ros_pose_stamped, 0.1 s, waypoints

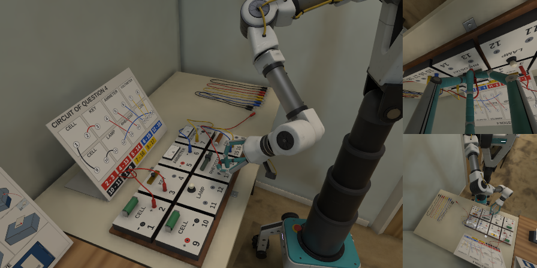R 453 75 91, 59 -40 -70, 80 39 45, 14, tips 0 0 197, 16 11 197, 18 -10 178. Base. Camera 444 753 711, 9 -79 -60, -99 -12 0
pose: {position: {x: 0.4529, y: 0.0754, z: 0.0914}, orientation: {x: 0.551, y: 0.740, z: 0.019, w: 0.387}}
gripper: {position: 0.0142}
thumb: {thumb_x: 0.0000, thumb_y: 0.0004, thumb_z: 0.1966}
index: {index_x: 0.0158, index_y: 0.0110, index_z: 0.1970}
middle: {middle_x: 0.0182, middle_y: -0.0103, middle_z: 0.1782}
base: {forward: 0.0000, left: 0.0000, turn_left: 0.000}

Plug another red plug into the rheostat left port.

pose: {position: {x: 0.4533, y: 0.0759, z: 0.0920}, orientation: {x: 0.551, y: 0.740, z: 0.020, w: 0.387}}
gripper: {position: 0.0009}
thumb: {thumb_x: 0.0000, thumb_y: 0.0090, thumb_z: 0.1935}
index: {index_x: 0.0013, index_y: 0.0010, index_z: 0.1914}
middle: {middle_x: 0.0179, middle_y: -0.0104, middle_z: 0.1784}
base: {forward: 0.0000, left: -0.0001, turn_left: 0.000}
